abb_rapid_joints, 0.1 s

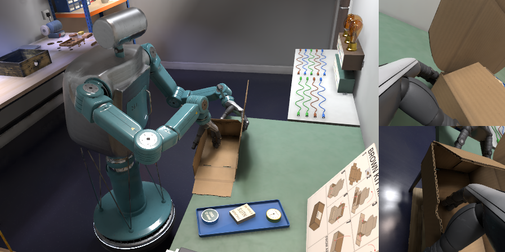R joints 80 25 -76 104 63 -83 23, 474 -46 796, -20 -27 -94, 58 74 -34, 96, tips 15 -13 123, 21 106 124, 4 104 125. L joints 29 18 -6 96 73 -63 29, 559 106 819, -12 -93 -36, -99 8 12, 94, tips 16 6 124, 21 -105 125, 4 -102 125. Torso joints 192. Base. Camera 808 -1097 1582, -30 80 -52, 95 31 -8
T_ROB_R: MoveAbsJ [80.2,24.6,-75.9,104.2,63.1,-82.9,22.7], vmax, fine, tool0;
T_ROB_R: g_MoveTo 96.0;
T_ROB_R: Set_thumb [15.4,-13.2,122.7];
T_ROB_R: Set_index [21.0,105.7,124.2];
T_ROB_R: Set_middle [4.3,104.3,125.3];
T_ROB_L: MoveAbsJ [29.0,17.9,-6.4,96.3,72.9,-62.6,29.2], vmax, fine, tool0;
T_ROB_L: g_MoveTo 94.3;
T_ROB_L: Set_thumb [15.7,5.8,124.4];
T_ROB_L: Set_index [20.7,-104.8,124.5];
T_ROB_L: Set_middle [4.4,-102.3,125.2];
Set_torso [192.5];
Set_base [0.0,0.0,0.0];

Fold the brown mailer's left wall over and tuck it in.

T_ROB_R: MoveAbsJ [80.0,23.8,-76.6,102.3,64.0,-83.4,21.8], vmax, fine, tool0;
T_ROB_R: Set_thumb [15.3,-12.6,123.1];
T_ROB_R: Set_index [20.9,105.4,124.3];
T_ROB_R: Set_middle [4.3,120.3,122.3];
T_ROB_L: MoveAbsJ [28.8,17.9,-6.6,96.5,72.8,-62.6,29.1], vmax, fine, tool0;
T_ROB_L: g_MoveTo 75.8;
T_ROB_L: Set_thumb [14.9,-2.9,126.2];
T_ROB_L: Set_index [20.7,-100.5,126.3];
T_ROB_L: Set_middle [4.4,-102.0,126.0];
Set_base [0.0,0.1,0.0];
